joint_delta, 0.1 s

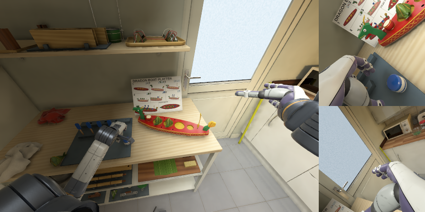R joints 89 48 -69 137 -150 91 -27, 539 -111 489, 70 63 -33, 67 -75 1, 96, tips 15 -12 123, 21 106 124, 4 106 125, -13 107 122, -28 104 102. L joints -11 24 15 126 4 -75 10, 444 430 100, 10 28 -95, -96 -24 -17, 64, tips 15 -7 125, 24 -86 126, 7 -87 126, -10 -40 66, -21 -40 59. Torso joints 809. Base. Head 24 38. Camera 129 35 673, 72 32 -62, 40 -91 0

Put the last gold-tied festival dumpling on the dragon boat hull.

R500499500500500501500500 L471466540520438473547501t500500500i500500500m500500500r500500500l500500500 B500500500
